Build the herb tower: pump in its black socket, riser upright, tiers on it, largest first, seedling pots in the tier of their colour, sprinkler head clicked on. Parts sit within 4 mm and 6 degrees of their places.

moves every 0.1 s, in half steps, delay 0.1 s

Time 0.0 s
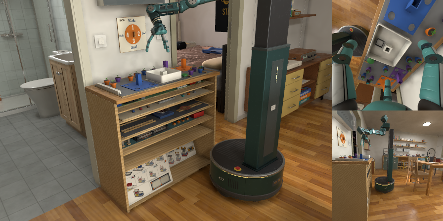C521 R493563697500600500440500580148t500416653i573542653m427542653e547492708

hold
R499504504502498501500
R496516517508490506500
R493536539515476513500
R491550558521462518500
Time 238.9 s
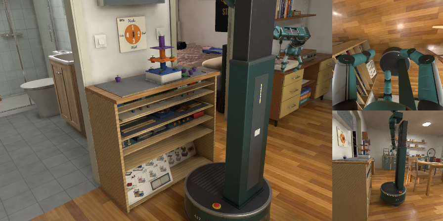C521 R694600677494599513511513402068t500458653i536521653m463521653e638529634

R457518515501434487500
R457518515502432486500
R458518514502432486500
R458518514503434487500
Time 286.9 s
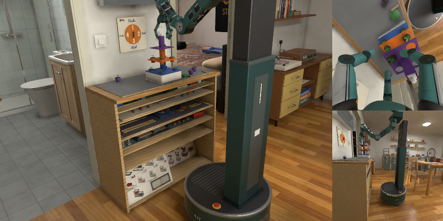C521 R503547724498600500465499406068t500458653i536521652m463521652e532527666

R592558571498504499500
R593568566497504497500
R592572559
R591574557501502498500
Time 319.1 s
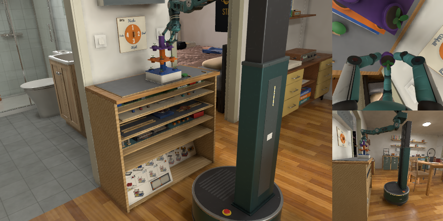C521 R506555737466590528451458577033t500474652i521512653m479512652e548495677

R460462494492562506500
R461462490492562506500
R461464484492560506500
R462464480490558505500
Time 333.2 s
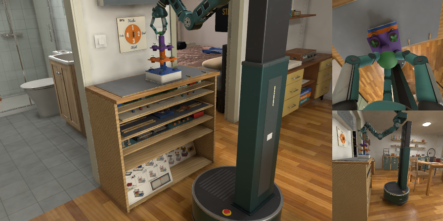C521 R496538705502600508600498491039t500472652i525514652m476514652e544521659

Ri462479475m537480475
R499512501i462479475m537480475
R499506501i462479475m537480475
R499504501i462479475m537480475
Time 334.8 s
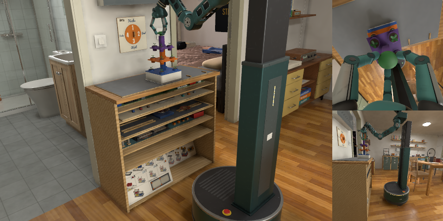C521 R496538705503600507600498491046t500469652i528516652m474515652e544521659

Rt500494500i506503500m493504500
hold
hold
hold
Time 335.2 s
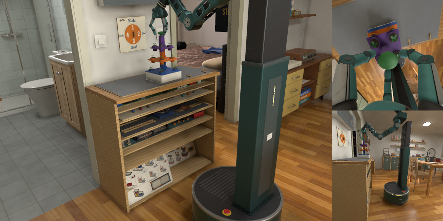C521 R496538705503600507600498491063t500461652i535520653m466520652e544521659

R500486500t500495500i504502500m496502500
R500470500t500489500i509505500m491505500
R500460500
R504460501
R518462510500504500500
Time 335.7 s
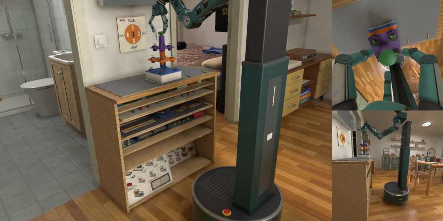C521 R496532705503600507600498491080t500451652i542524653m458524652e542518661

R534464525501508501500
R561480540501514501500
R583496554503520503500
R597510562503524503500
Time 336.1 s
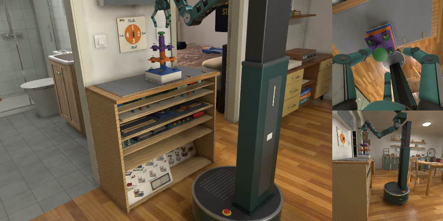C521 R503526710502600508599499486083t500450652i543525653m457525652e545516665

R600512565506524502500
R599514561507524501500
R593514555509524502500
R581512548506522502500
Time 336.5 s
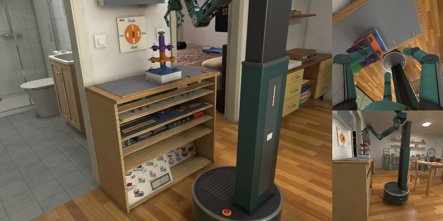C521 R523529723502599511595501469083t500450652i543525653m457525652e557519669

R569510540506518502500
R553506531504514501500
R540504522504510501500
R521502513
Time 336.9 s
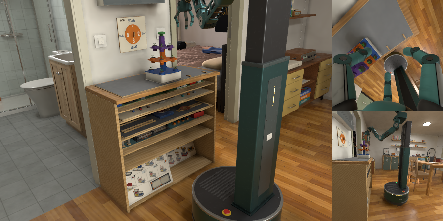C521 R538531732502599515590505457083t500450652i543525653m457525652e566521671

hold
R499500499
hold
hold
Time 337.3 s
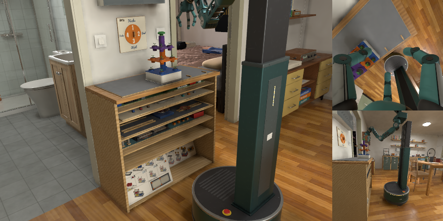C521 R540531733502599516589506455083t500450652i543525653m457525652e568521671

hold
hold
hold
hold
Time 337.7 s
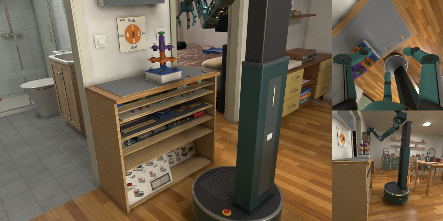C521 R540531733502599516589506455083t500450652i543525653m457525652e568522671

hold
hold
hold
hold
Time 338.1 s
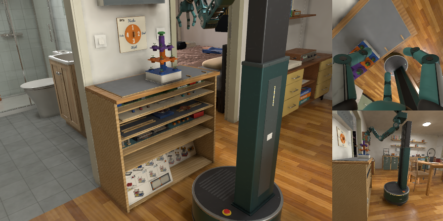C521 R540531733502599516589506455083t500450652i543525653m457525652e568522671

done
